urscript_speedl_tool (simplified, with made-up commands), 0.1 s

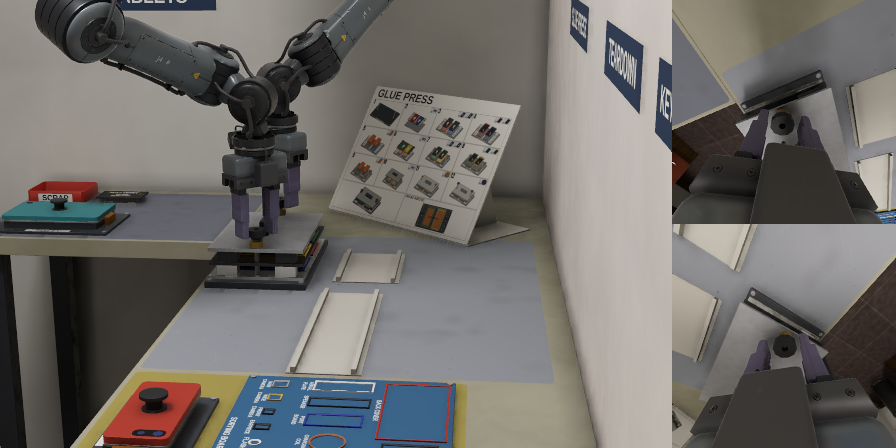R -134 460 1758, 0 100 0, -82 0 -58, 43. L -105 461 1973, 0 100 0, 75 0 -66, 43. Base. Camera 556, 0 25 97, 100 1 0

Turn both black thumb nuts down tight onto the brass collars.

right: speedl(in_tool([0.000, 0.000, 0.000, -0.02, 0.00, -1.54]), a=5)
right: rq_move(137)
left: speedl(in_tool([-0.004, -0.002, -0.004, 0.00, 0.00, -1.54]), a=5)
left: rq_move(137)
set_base([0.000, 0.000, 0.00])
